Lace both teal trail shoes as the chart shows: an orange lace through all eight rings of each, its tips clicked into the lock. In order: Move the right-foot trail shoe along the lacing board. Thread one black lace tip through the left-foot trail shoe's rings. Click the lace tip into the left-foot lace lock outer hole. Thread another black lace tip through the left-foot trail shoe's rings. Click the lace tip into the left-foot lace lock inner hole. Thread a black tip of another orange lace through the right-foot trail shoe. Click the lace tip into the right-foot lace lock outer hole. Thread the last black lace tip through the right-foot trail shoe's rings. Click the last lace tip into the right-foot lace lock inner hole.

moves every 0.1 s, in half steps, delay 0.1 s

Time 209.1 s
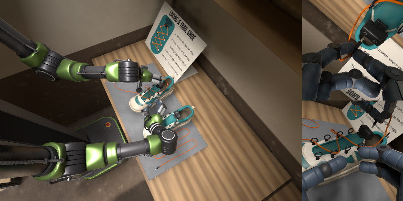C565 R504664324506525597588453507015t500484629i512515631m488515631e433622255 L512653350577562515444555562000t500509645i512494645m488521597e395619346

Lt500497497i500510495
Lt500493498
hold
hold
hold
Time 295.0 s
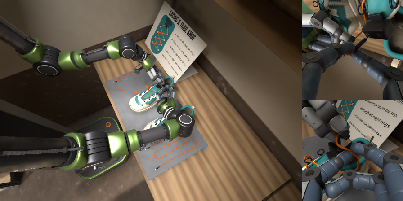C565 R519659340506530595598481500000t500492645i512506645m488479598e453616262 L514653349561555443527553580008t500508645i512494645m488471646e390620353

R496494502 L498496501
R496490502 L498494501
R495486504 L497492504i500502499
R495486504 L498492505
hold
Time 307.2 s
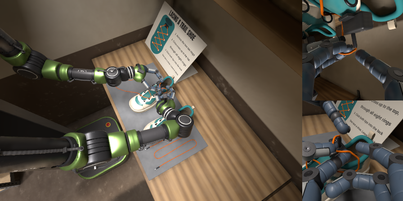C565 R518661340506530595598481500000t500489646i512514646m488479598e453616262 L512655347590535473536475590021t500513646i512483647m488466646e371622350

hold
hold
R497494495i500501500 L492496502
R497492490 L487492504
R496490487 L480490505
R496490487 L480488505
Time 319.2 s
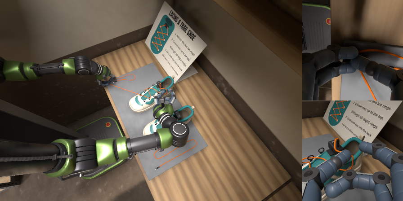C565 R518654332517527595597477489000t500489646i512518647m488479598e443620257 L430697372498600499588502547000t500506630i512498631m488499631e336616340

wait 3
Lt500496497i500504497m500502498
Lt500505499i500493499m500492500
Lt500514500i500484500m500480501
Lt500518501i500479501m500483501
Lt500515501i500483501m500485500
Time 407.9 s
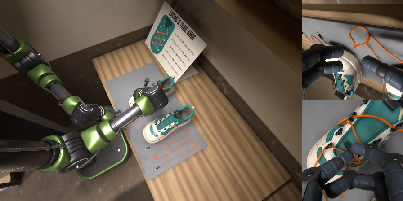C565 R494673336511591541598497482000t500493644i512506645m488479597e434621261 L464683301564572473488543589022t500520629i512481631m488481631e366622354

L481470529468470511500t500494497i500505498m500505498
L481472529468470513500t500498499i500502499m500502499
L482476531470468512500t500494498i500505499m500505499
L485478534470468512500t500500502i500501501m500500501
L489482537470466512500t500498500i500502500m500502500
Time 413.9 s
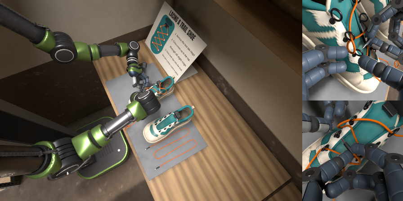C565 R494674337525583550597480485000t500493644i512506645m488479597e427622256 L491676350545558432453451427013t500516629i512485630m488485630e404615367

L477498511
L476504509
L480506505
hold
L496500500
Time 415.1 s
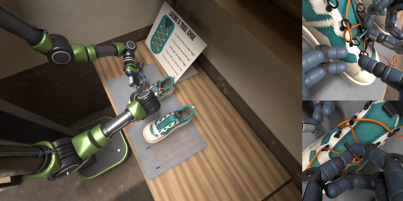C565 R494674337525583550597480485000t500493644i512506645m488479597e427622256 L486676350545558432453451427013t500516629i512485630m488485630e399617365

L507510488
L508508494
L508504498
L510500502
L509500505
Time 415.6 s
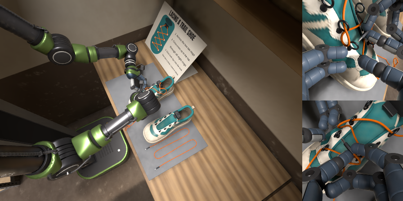C565 R494674337525583550597480485000t500493644i512506645m488479597e427622256 L488678348545558432453450427013t500516629i512485630m488485630e402616366

hold
L501500502
hold
hold
hold
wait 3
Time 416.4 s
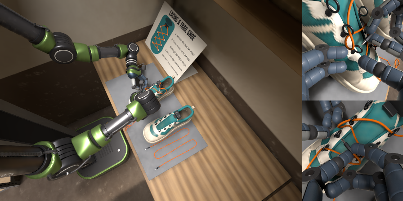C565 R494674337525583550597480485000t500493644i512506645m488479597e426622256 L489678349545558432453450427013t500516629i512485630m488485630e403615366

L500496500
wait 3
R499500503499496498500 L496498502
R499500507501492497500 L494496505501500502500
R495502513 L490494507
R494502514 L491494509
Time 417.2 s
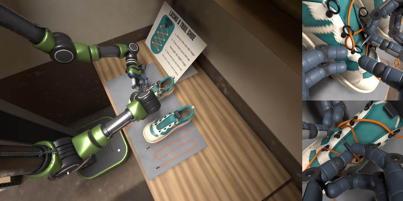C565 R494674337524583551597480487000t500493644i512506645m488479597e427622257 L489677349545558432453450427013t500516629i512485630m488485630e403615366

R493504517 L491494509501500502500
R492502515 L493494508
R492502515498496496500 L493494508
R492500515498494492500 L493494508501500502500
R494498514494486483500 L491494509
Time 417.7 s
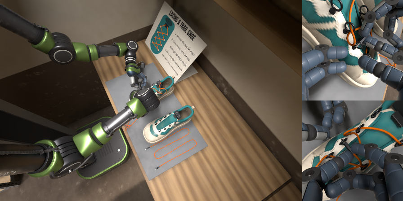C565 R493675341524582551597478489000t500493644i512506645m488479597e428622258 L488676351544559432454450427013t500516629i512485630m488485630e401616366

R494498512493480477500 L490494507
R495496507493482481500
L496498502
Rt500499501i500496499
Rt500498502i500494499
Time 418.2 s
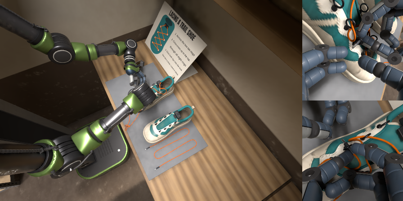C565 R492674343528581551594467500000t500493644i512506645m488479597e428622258 L486676353543559432454450427013t500516629i512485630m488485630e401616366

Ri500493498
Ri500491497 L499498498502502504500
Ri500490495 L501498493506504513500
Rt500500499i500489494 L505498487512506525500
L507500483514506533500
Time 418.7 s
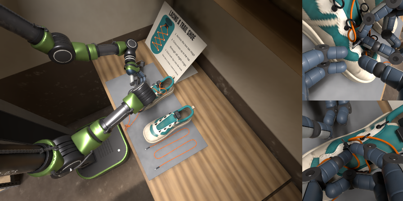C565 R492674343528581551594467500000t500491646i512505645m488479597e428622258 L487676352540562433455449426013t500516629i512485630m488485630e402615366

L507500483515506535500
L506502484511504528500
R497502499 L502504486509502518500
L500508487
L502508490502500504500
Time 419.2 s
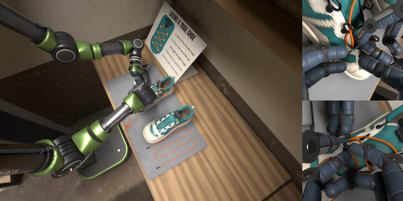C565 R492674343528581551594467500000t500490645i512504644m488479597e428622258 L488677349524574437463447423013t500516629i512485630m488485630e406614366

L506504495
L508502498
hold
hold
L498498501
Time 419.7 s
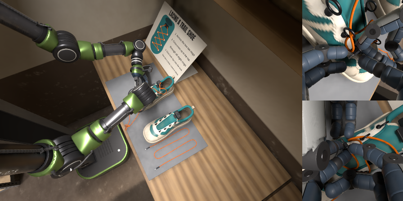C565 R492674343528581551594467500000t500490645i512504644m488479597e428622258 L489678348523575438464447423013t500516629i512485630m488485630e408613366

Lt500501500
hold
Lt500496500i500504500m500504500
Lt500495500i500505500
Lt500495500m500505500
Lt500499500i500505500m500505500
Lt500500499i500505500m500505500
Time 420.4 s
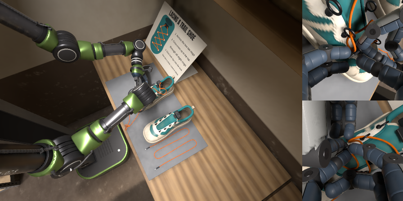C565 R492674343528581551594467500000t500490645i512504644m488479597e428622258 L489678348523575438464447423005t500513630i512490630m488490630e408613366

Li500505500m500505500
Lt500501500i500505500m500505500
Li500505500m500505500
L499498498i500505500m500505500
Li500503499m500502500
Lt500497499i500503498m500501499
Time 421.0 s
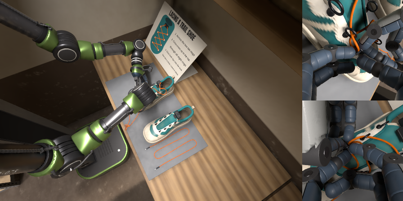C565 R492674343528581551594467500000t500490645i512504644m488479597e428622258 L489678349523575438464447423000t500514629i512495632m488498630e408613366

Lt500494497i500505497m500502498
Lt500491495i500507496m500504497
Li500508495m500504497
Rt500498501i500510503 Lm500504498
Rt500497501i500510502 Lt500496498
Rt500496502i500510501
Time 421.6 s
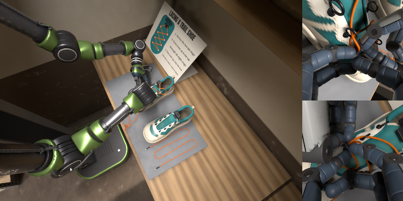C565 R492674343528581551594467500000t500491645i512507645m488479597e427622258 L489678349523575438464447423000t500508626i512495631m488500628e408613366

Rt500495502i500510501
Rt500494503
Rt500493503i500504501
Rt500492503i500501500
Rt500491503i500499500
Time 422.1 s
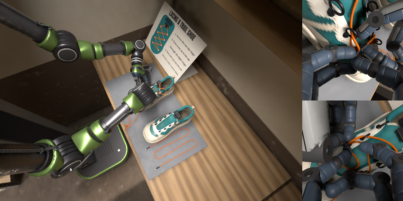C565 R492674343528581551594467500000t500490646i512518647m488479597e427622258 L489678349523575438464447423000t500507626i512495631m488500629e408613366

Rt500491502
hold
hold
Rt500493501 L496500500
Rt500495501 L494504505
Rt500496502 L493506508
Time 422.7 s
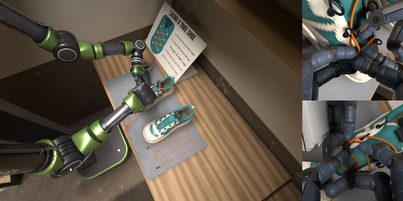C565 R492674343528581551594467500000t500487645i512517647m488479597e428622258 L489678349523575438464447423000t500507626i512495631m488500629e408613366

Rt500499502 L493506512t500497499i500507496m500503499
R498502501t500501502 L493506512t500499500i500505497m500501500
Rt500502502 L492504515503500501500t500500501i500505498
Rt500502501 L494504514506500504500
Rt500502500 L494502514509500505500i500503498m500499500
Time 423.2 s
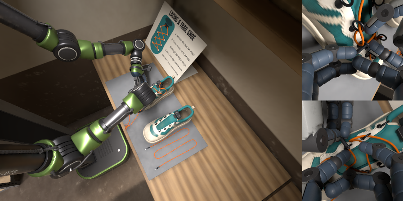C565 R492674342528582551595467500000t500489647i512517647m488479597e427622258 L488679351523575438464447423000t500508628i512496631m488500629e409612367

Rt500501498 L495502509508500503500t500498499i500503498m500501499
Rt500500497
Rt500499497
Rt500497498 L497498499t500499500i500502499m500502500
Rt500496500
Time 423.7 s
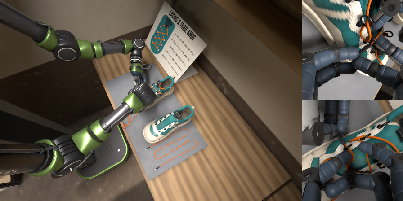C565 R492675343528582551595467500000t500490644i512517647m488479597e428622258 L487680353522578441465450421000t500508628i512499630m488499629e408613367

Rt500496502
Rt500497504
R497498499t500504501 L497498499504500500500m500502499
R496492495t500504501 L495496503518498496500t500498499i500503498
R495486494t500504501 L491492504532494493500
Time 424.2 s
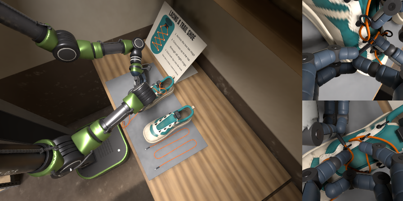C565 R492674343528581551595467500000t500489645i512517647m488479597e427622258 L487680353522579443465451420000t500508628i512499631m488500630e406614366

R497478488t500501501 L486488509541490493500
R499474480502504499500t500499500 L484486508545488496500
R509468469504512500500t500498499 L484486508545486496500
R519462457508522503500 L486486509544486494500
R532460447510530506500 L488486508542490491500
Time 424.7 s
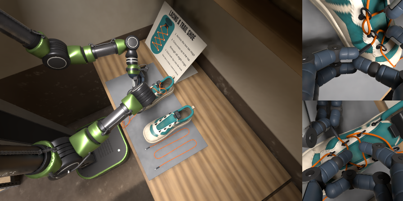C565 R493669339530581551594467496000t500490645i512517647m488479597e425622255 L485678355528591470470479407000t500508628i512499631m488500630e393619358

R538458442510534506500t500499500 L491486509542494486500
R542460440510536506500 L493486508543498484500
R543460437512536506500 L493484508544500481500
R544460434512538507500 L492482506544502481500
R545464427512538507500 L490482507544504481500
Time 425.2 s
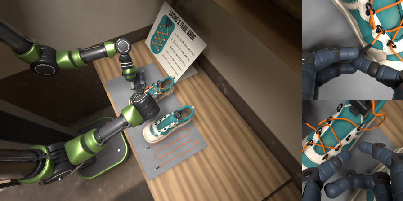C565 R501661328537579549592473473000t500489645i512517647m488479597e422622253 L484676358537593498473509404000t500508628i512499631m488500630e384621354

R544468421511542510500 L490480507544504481500
R546472416511542510500 L491476509544504481500
R545472414512544512500 L491472509544506481500
R546474411512544512500 L492470511542508482500
R547474409513544514500 L489470510542508482500
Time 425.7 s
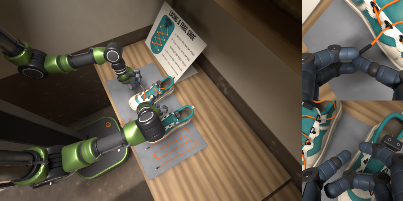C565 R512654309546578543580485442000t500489645i512517647m488479597e418622252 L482670361551581528474546415000t500508628i512499631m488500630e372622350

R549474408515544513500 L492470511542510482500
R549472408515544513500 L489470510543510484500
R550472405514544511500 L489468514542510482500
R551472402516542510500 L482462522540510481500
R552472400517542512500 L475460532534512479500
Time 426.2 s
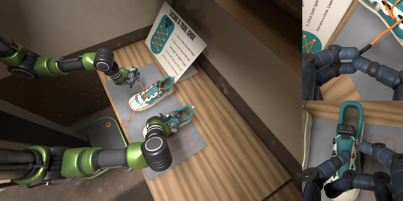C565 R523649289551578536558499419000t500489645i512517647m488479597e421622252 L481663364563562547476573435000t500508628i512499631m488500630e362622350

R553470397519542511500 L471458541532514478500
R553468394519542513500 L469456546529514477500
R557468393520540510500 L465452552524514480500
R554470396520536510500 L461446557519512484500
R543476415515528508500 L458444560515510486500
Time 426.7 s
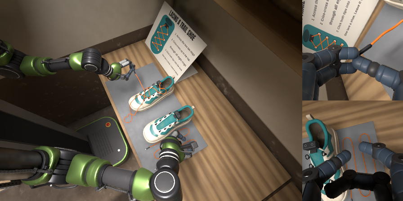C565 R534643269554578532533515407000t500489645i512517647m488479597e427622251 L476655372575543551482587453000t500508628i512499631m488500630e351620350

R530482439510520506500 L458444560515506486500
R516488468506510504500 L461446557516506488500i500499499m500499499
L463452551514504489500
L468458544514504491500t500498499i500499499
L474464537512502492500t500497499i500501499m500501499
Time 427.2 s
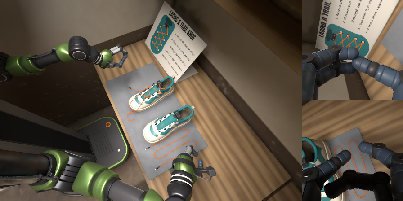C565 R541640256554578531519524405000t500489645i512517647m488479597e434621248 L468643384581530550488593464000t500508628i512499630m488499630e341617344

L483476524
Lt500497498i500502498m500502498
hold
Lt500501501i500499500m500499500
Li500499501
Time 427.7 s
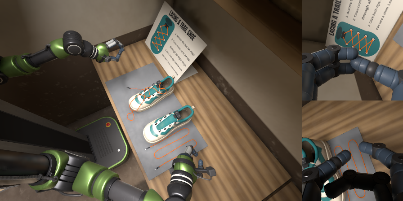C565 R541639257554578531519524405000t500489645i512517647m488479597e434621248 L465638389583525550490595469000t500506627i512499629m488498629e338616340

hold
hold
hold
hold
hold
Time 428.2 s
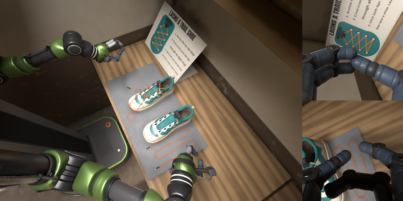C565 R541639257554578531519524405000t500489645i512517647m488479597e434621248 L465638389583525550491595469000t500507628i512497630m488497630e338616340

hold
hold
hold
hold
hold
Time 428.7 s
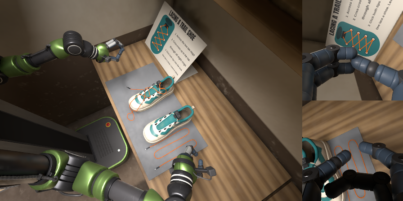C565 R541639257554578531519524405000t500489645i512517647m488479597e434621248 L465638389583525550491595469000t500507628i512497630m488497630e338616340

hold
L496516491486494502500t500501500i500499500m500499500
R498494501499500498500 L495534480470488503500t500505501i500494500m500494501
R498492501 L494546469461484506500t500508501i500489500m500490501
R498492501 L493550468459482507500t500508501i500489501m500489501
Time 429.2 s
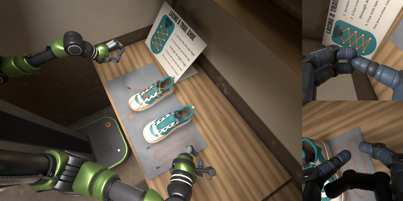C565 R541639257555578531519524405000t500489645i512517647m488479597e434621248 L464642387580531551491591460000t500510629i512495630m488494630e339617341

R496492500499500498500 L493550468457482507500
R496492500 L493550468456482510500
R496492500499500498500 L493550468457482512500i500498500
R498492501499500498500 L494550469460480513500
R498492501 L494550469460480513500
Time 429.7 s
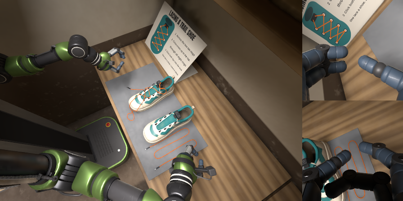C565 R541638257556577530520523405000t500489645i512517647m488479597e434622248 L463653380570551549493574433014t500516629i512485631m488485631e342618343

R498492501499500498500 L494550469460478515500
L494550469459480517500
R498496501 L495548471460480519500
L495548471461480521500
L495548471464478522500
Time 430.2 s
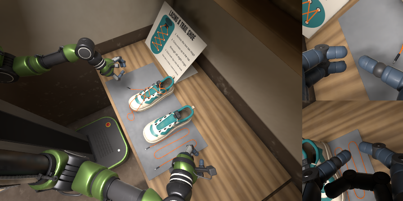C565 R541637257556577530520523405000t500489645i512517647m488479597e434622248 L462665373556572541498550414014t500516629i512485631m488485631e349620345

L495548471465478524500
R498502501500502500500 L496546473465478524500
L495546476466478525500
R498504501501500502500 L497546479466478525500
R497504499501500502500 L498546483468478526500
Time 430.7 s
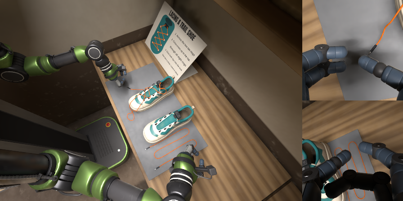C565 R541637257556577530519523404000t500489645i512517647m488479597e434622248 L461674368538588529505529404014t500516629i512485631m488485631e356621346

R497506499 L498546487469478528500
R497506499501500502500 L500544491470478530500
R498506501 L500542496470478530500
R498504501499500503500 L502540499473478531500
R498504501 L501538502475478530500
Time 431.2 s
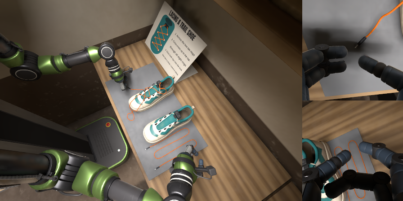C565 R541639257555578530519523405000t500489645i512517647m488479597e434621248 L461685365515598512518509402014t500516629i512485631m488485631e367622349

L501526502482484522500
hold
hold
hold
R496498500
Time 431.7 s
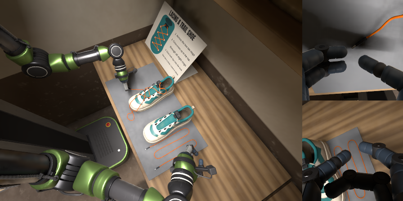C565 R541639257554579530519523405000t500489645i512517647m488479597e434621248 L461690364500600500527500404014t500516629i512485631m488485631e376622352

hold
L499500503
R496500502
hold
hold
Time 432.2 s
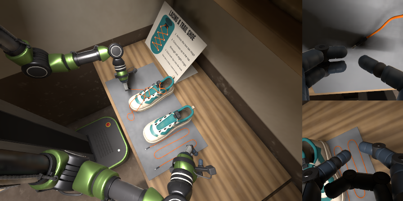C565 R541640257554579530519523405000t500489645i512517647m488479597e434622248 L461690365500600500527500404014t500516629i512485631m488485631e376622352

hold
L501510497500502500500
L505520493
L507528492
L505526493499502498500
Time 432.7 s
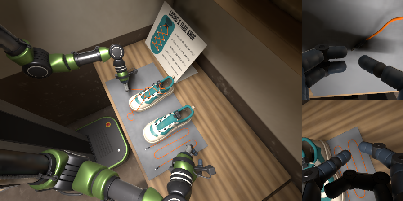C565 R541640257554578530519523405000t500489645i512517647m488479597e434622248 L462693364500600500526500403014t500516629i512485631m488485631e377622353

L502522495499502498500
L501518497
L499516498
L500514500
hold
